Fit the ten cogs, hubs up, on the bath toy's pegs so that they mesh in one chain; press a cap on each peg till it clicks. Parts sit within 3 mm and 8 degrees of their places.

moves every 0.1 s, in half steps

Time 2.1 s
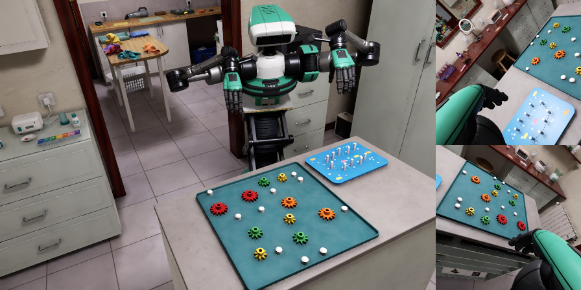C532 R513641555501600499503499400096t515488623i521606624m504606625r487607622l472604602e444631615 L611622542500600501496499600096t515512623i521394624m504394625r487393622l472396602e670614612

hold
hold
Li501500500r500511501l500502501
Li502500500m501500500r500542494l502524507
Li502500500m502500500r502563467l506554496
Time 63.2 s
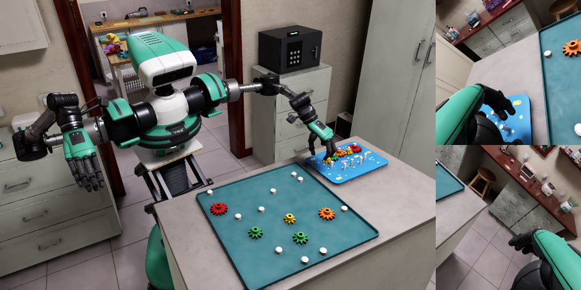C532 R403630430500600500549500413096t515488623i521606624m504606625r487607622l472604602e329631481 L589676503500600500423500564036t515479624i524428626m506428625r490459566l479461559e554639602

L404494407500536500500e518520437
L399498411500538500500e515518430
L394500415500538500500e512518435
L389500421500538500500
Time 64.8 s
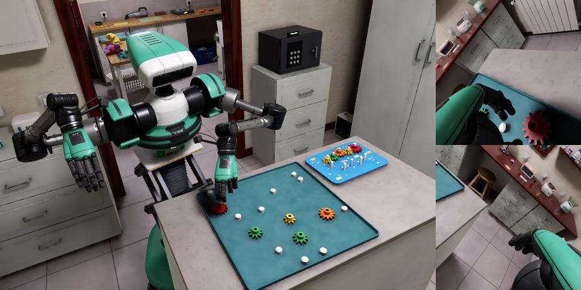C532 R403630430500600500549500413096t515488623i521606624m504606625r487607622l472604602e329631481 L491681458501600501515499599036t515479624i524428626m506428625r490459566l479461559e550652545

L466542496499508502500
L484532498
L494518501
hold
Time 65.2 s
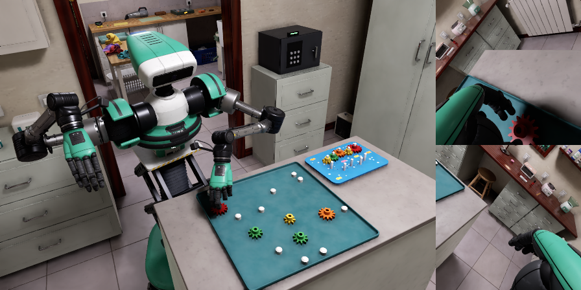C532 R403630430500600500549500413096t515488623i521606624m504606625r487607622l472604602e329631481 L488687458500600500517500598036t515479624i524428626m506428625r490459566l479461559e548656544

hold
hold
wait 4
L502514501t500495500i499506500m500505500
L500530503
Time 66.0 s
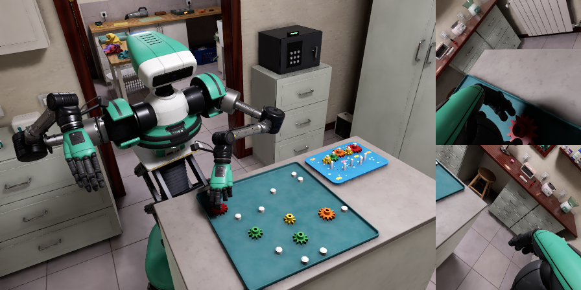C532 R403630430500600500549500413096t515488623i521606624m504606625r487607622l472604602e329631481 L488689458500600500517500599031t515476625i524431626m506430625r490459566l479461559e548656545

L500530503t500495500i500506500m500505500
L499518502t500495500i500506500m500505500
Lt500496500i500506500m500505500
Lt500495500i500507500m500505500
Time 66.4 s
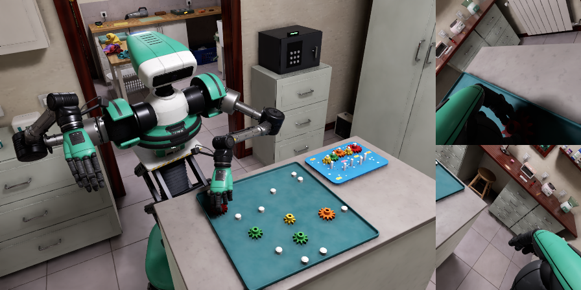C532 R403630430500600500549500413096t515488623i521606624m504606625r487607622l472604602e329631481 L488692458500600500517500599018t515471625i524438626m506437625r490459566l479461559e548658546

Lt500496500i500507500m500505500
L500500500t499500500i500502499m500505500
Lt500501500m500505500
Lm500506500
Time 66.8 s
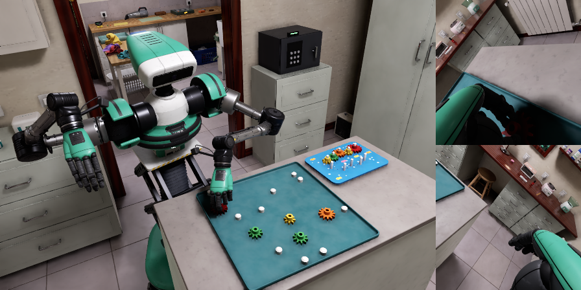C532 R403630430500600500549500413096t515488623i521606624m504606625r487607622l472604602e329631481 L488692458500600500517500599016t515471625i524440626m506441626r490459566l479461559e548658546

Lt501493498i499504499m500501499
Lt501488497i499506499m500501498r500500498l500500498
Lt500492499i500504500m500499499r500500497
L500494500t500493499m500501499l500500497
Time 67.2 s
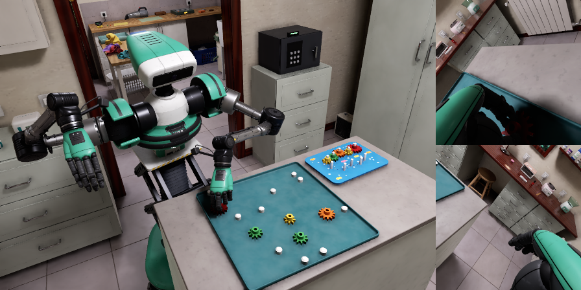C532 R403630430500600500549500413096t515488623i521606624m504606625r487607622l472604602e329631481 L488692458500600500517500599014t515470625i524441626m506441625r490459563l479461558e548658546

L502486501i499505498m500502499r500500497
L505470503t501493498i498506498m500503499r500500497l500500498
L513454506500498500500l500499498
L536440515500492500500t502492498r500499498l500499498
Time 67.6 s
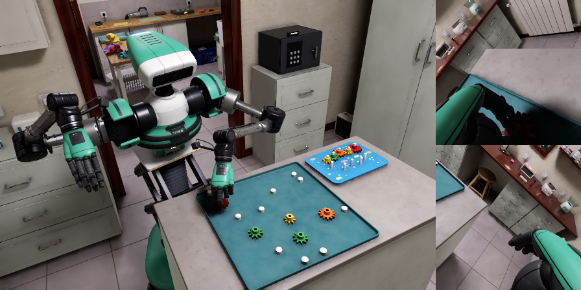C532 R403630430500600500549500413096t515488623i521606624m504606625r487607622l472604602e329631481 L490685459500600500516500599014t514470625i524441626m506442625r490459560l479460555e549656546

L563436525500486500500l500499498
L593446539500482500500t502491498r499499498e534466566
L611464547500478500500i499507498l500499499e535470586
L621482551500476500500t501490497r500499498l500499498e528476596
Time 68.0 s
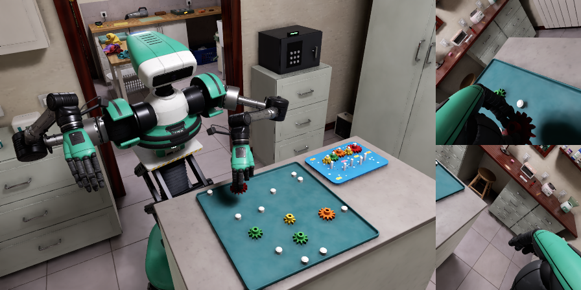C532 R403630430500600500549500413096t515488623i521606624m504606625r487607622l472604602e329631481 L510675467500600499502501600013t515470625i524441626m506442625r490458558l478459553e555650558

L622496552502474501500r500499498
L623500551502474501500m500503498
L623500551503474500500
L623498551501474498500
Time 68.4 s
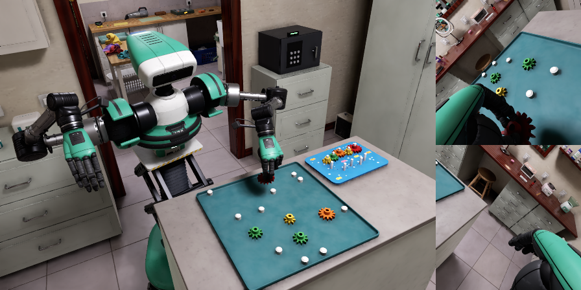C532 R403630430500600500549500413096t515488623i521606624m504606625r487607622l472604602e329631481 L536675478500600500483500599013t514469624i524441626m506442625r490457557l478458551e558647579

L623500551500474500500
L623500551500474500500
L622500552501474498500
L622498549501474498500
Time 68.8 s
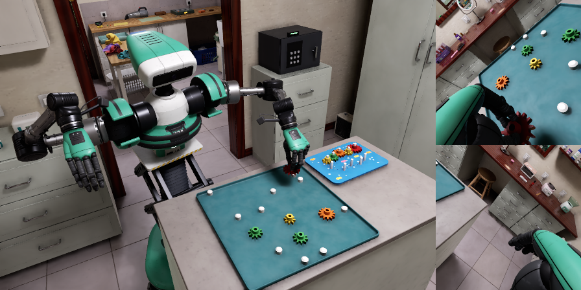C532 R403630430500600500549500413096t515488623i521606624m504606625r487607622l472604602e329631481 L562675489500600500465500594013t514469624i524441626m506442625r490458557l478458551e557643594

L622500549500474500500
L623500551500474500500
L621500551501476498500
L609502547501478498500t503490498i499508497m500502500r500499499l500500499
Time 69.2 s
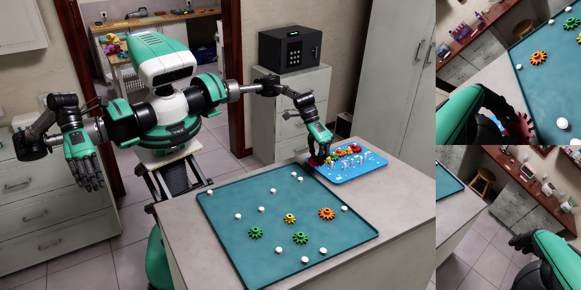C532 R403630430500600500549500413096t515488623i521606624m504606625r487607622l472604602e329631481 L587676499500600500449499586013t514469624i524441626m506442625r490457557l478458551e555640601

L594504540498480499500
L576508531498482499500
L559512524501486498500
L537514514501492498500
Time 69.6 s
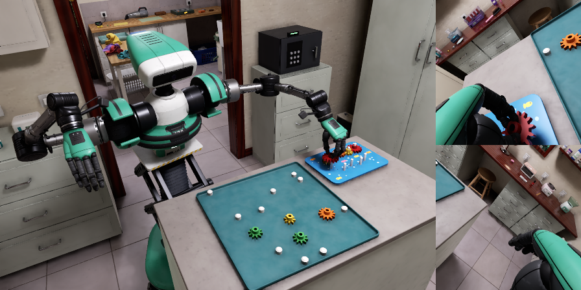C532 R403630430500600500549500413096t515488623i521606624m504606625r487607622l472604602e329631481 L601677505500600500440500580013t515470625i525441626m506442625r490457556l478458551e554640602

L520514507
hold
hold
hold
hold
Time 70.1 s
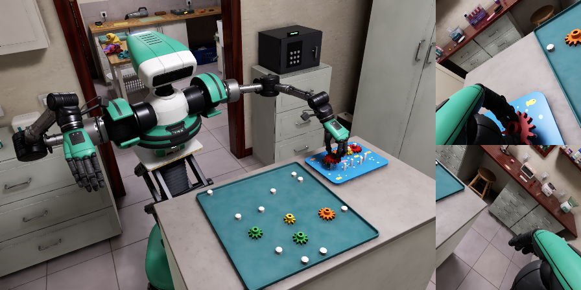C532 R403630430500600500549500413096t515488623i521606624m504606625r487607622l472604602e329631481 L604679506500600500439500579013t515470625i525441626m506442625r490457556l478458551e554640602

L499504502497496500500
L499510502496492502500
L499514502497494500500
L498514499
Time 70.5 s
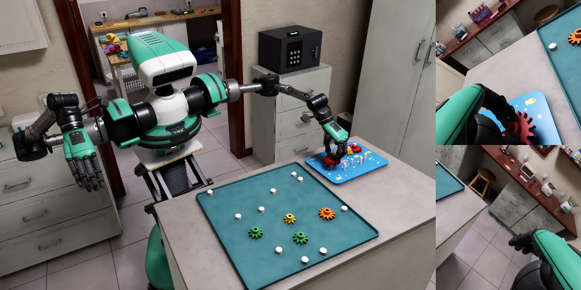C532 R403630430500600500549500413096t515488623i521606624m504606625r487607622l472604602e329631481 L603681506500600498436501577013t515470625i525441626m506442625r490457556l478458551e554640603

L500518500
L500520500
L500514500
hold
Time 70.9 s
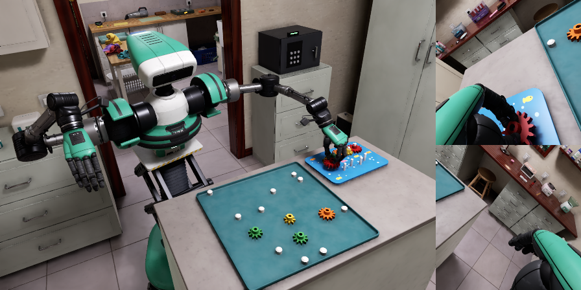C532 R403630430500600500549500413096t515488623i521606624m504606625r487607622l472604602e329631481 L603685506500600498436501577013t515470625i525441626m506442625r490457556l478458551e554641603

hold
hold
L500510500
L500522500497500500500
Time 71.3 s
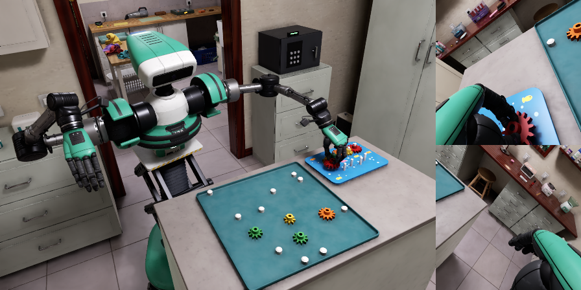C532 R403630430500600500549500413096t515488623i521606624m504606625r487607622l472604602e329631481 L603685506500600498436501577013t515470625i525441626m506442625r490457556l478458551e554641603

L500524500
L500516500
L500510500
L500508500
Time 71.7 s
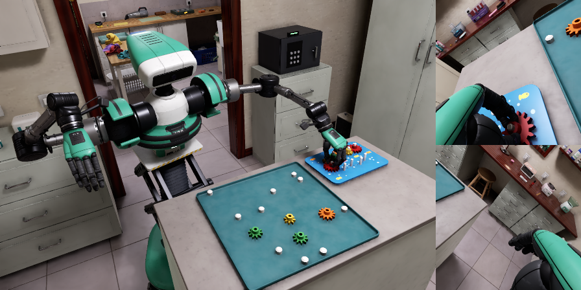C532 R403630430500600500549500413096t515488623i521606624m504606625r487607622l472604602e329631481 L603690506500600497436502577013t515470625i525442626m506442625r490457556l478458551e554641604

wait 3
Lt501495499i499504499m500501500
Lt499500500i500501500m500501500
Lt500501500i500499500m500499500
Lt500501500i500498500m500498500
Lt501502500i500498500m500497500
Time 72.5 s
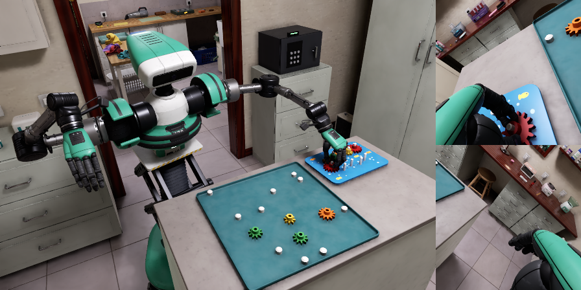C532 R403630430500600500549500413096t515488623i521606624m504606625r487607622l472604602e329631481 L603690506500600497436502577017t515472625i525440626m506440626r490457556l478458551e554641604

Lt501503500i500497500m500497500
Lt500507500i500491500m500491500r500502503l501501503
Lt500507499i499489499m500489499r500501503l500501503
Lt500504499r500502506l501502506
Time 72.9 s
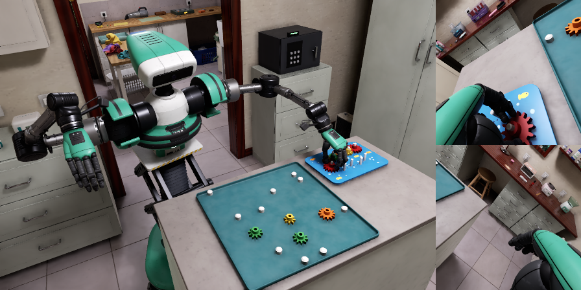C532 R403630430500600500549500413096t515488623i521606624m504606625r487607622l472604602e329631481 L603690506500600497436502577031t515478625i525432626m506432625r490458558l478459553e554641604

Lm500496500r500501504l500501503
hold
Lr500500502l500500502
L500496500r500500502
L500494500r500500502
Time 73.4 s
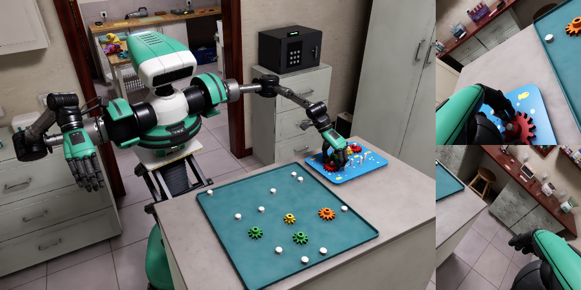C532 R403630430500600500549500413096t515488623i521606624m504606625r487607622l472604602e329631481 L604690506500600497436502577036t515479624i524428625m506428625r490459564l478461558e554641604

L500484500r500500502l501500502
L499470502
L493456490500502500500e505492489
L483448468502504501500r500501501e509494477
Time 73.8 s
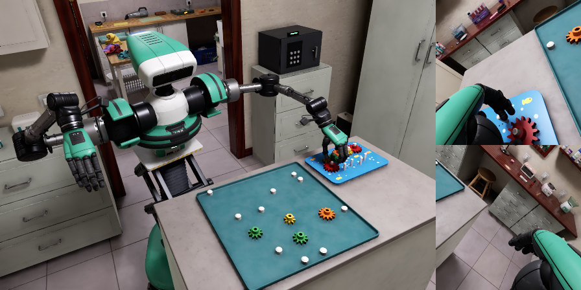C532 R403630430500600500549500413096t515488623i521606624m504606625r487607622l472604602e329631481 L603683504500600497437502577037t515479624i524428625m506428625r490459565l479461559e554640603

L469450439502506501500e516508450
L454460409501508498500e519520428
L441476390501510498500e519524408
L432488381500512500500e513522402
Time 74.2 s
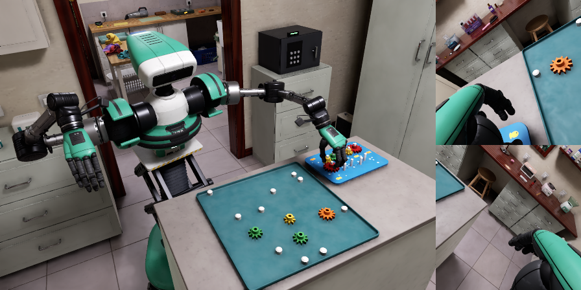C532 R403630430500600500549500413096t515488623i521606624m504606625r487607622l472604602e329631481 L594676488500600498441501581037t515479624i524428625m506428625r490460566l479461559e557643589

L427494382500512500500e506516401
L422498386500512500500
L418498391501512498500
L410500395501512498500
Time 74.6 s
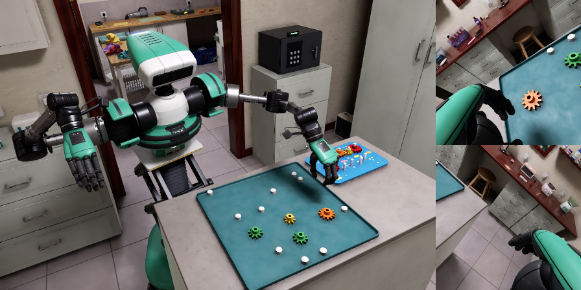C532 R403630430500600499549500413096t515488623i521606624m504606625r487607622l472604602e329631481 L576676461499600499449500586037t515479624i524428625m506428625r490460566l479461559e558646568

L403500402498512499500
L397498410498512499500e479500419
L390498420500514500500e474496423
L383498427500514500500e470498425
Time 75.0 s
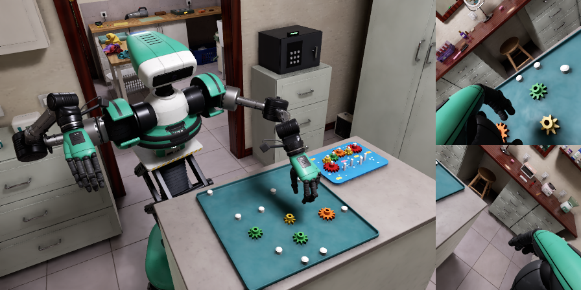C532 R403630430500600500549500413096t515488623i521606624m504606625r487607622l472604602e329631481 L557676445500600500456500590037t515479624i524428625m506428625r490460566l479461559e553647550

L378498433498512499500e466500430
L377502442500512500500e462502432
L384508450500512500500e461502441
L395522458500512500500
